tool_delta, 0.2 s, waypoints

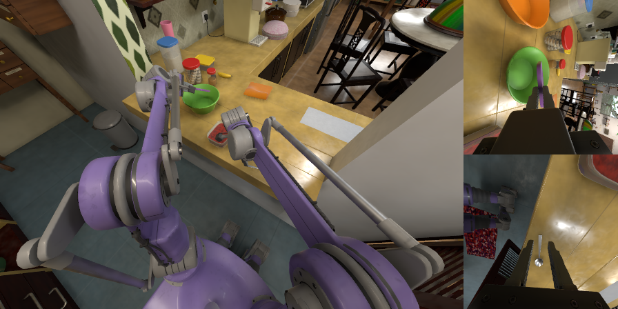R 67 584 331, 24 97 -4, 32 -4 95, 30. L -195 457 646, 19 64 75, 16 -77 62, 9. Camera 639, 0 85 52, 100 0 0

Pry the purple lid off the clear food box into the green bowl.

R489499501503489495500 L499500498499501500492
